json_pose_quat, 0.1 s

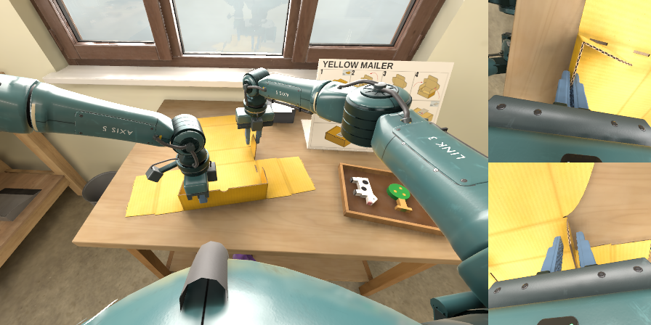R 632 -115 817, 7 1 -100, 3 -100 -1, 23. L 420 55 814, 0 0 -100, 100 3 0, 3. Base. Head -8 46. Camera 108 -11 1257, 69 -10 -72, -14 -99 0
{"right": {"position": [0.632, -0.115, 0.817], "rotation": [0.006, -0.999, -0.015, -0.035], "gripper": 0.023}, "left": {"position": [0.420, 0.055, 0.814], "rotation": [0.000, -0.696, -0.718, -0.001], "gripper": 0.003}, "base": [0.000, 0.000, 0.000], "head": [-0.140, 0.805]}

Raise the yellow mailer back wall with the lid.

{"right": {"position": [0.633, -0.115, 0.816], "rotation": [0.005, -0.999, -0.016, -0.037], "gripper": 0.021}, "left": {"position": [0.419, 0.056, 0.807], "rotation": [0.004, -0.696, -0.718, 0.002], "gripper": 0.000}}
